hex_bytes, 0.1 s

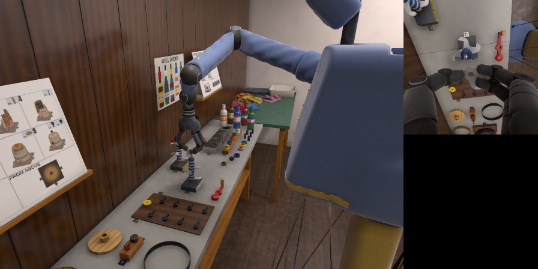R -64 520 1119, 0 100 0, 84 0 -54, 21, tips 0 -23 158, 15 20 161, -15 20 160. Base. Camera 736, 0 36 93, 100 1 0

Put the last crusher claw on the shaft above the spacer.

8267F47E0801801811F48800800800800800800800800800800800800
